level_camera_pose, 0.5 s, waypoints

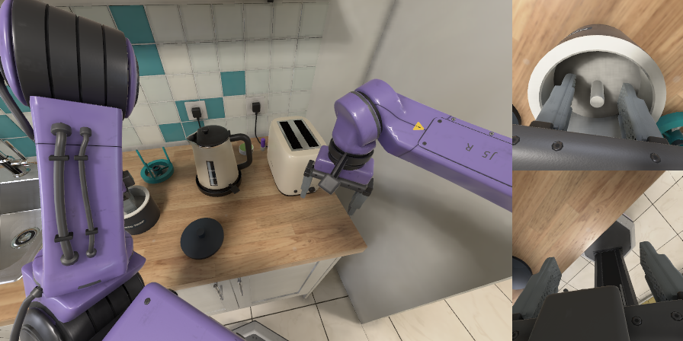R 161 348 255, 0 100 0, 90 0 -44, 94. L -391 493 339, 0 100 0, -60 0 80, 50. Base. Camera 1482, 0 71 70, 100 0 0
R540587314500600500590500456094 L402623335500600500440500580050 B500500500

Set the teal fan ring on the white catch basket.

L402610337
